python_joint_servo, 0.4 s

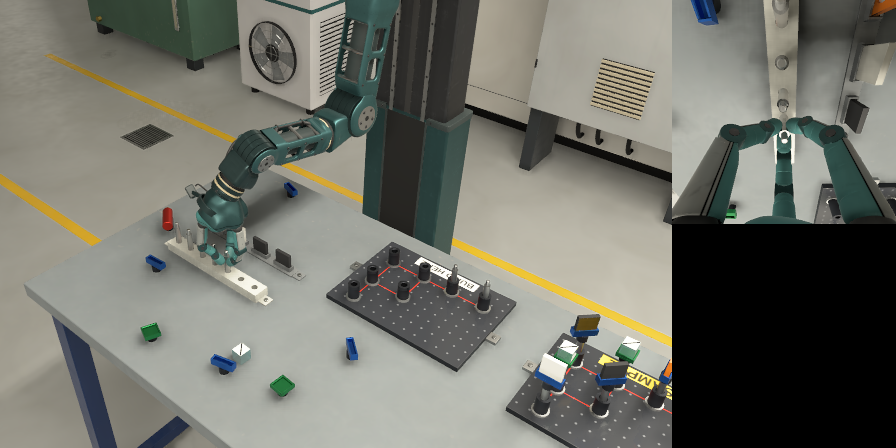R joints 3 4 95 -19 -64 -150, 466 -55 907, 0 0 -100, -86 51 0, 6, tips 0 -11 152, 10 6 152, -9 5 152. Torso joints 832. Base. Camera 1156 784 1768, -63 -51 -59, -64 77 2
arm.servo_j([0.061, 0.078, 1.661, -0.327, -1.119, -2.620])
arm.gripper.move(0.006)
arm.move_thumb(0.000, -0.011, 0.152)
arm.move_index(0.010, 0.006, 0.152)
arm.move_middle(-0.009, 0.005, 0.152)
torso.move(0.832)
base.move(0.000, 0.000, 0.000)

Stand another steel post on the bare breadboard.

arm.servo_j([0.059, 0.087, 1.788, -0.311, -1.247, -2.664])
arm.gripper.move(0.004)
arm.move_thumb(0.000, 0.005, 0.143)
arm.move_index(-0.011, -0.006, 0.138)
arm.move_middle(0.012, -0.008, 0.138)
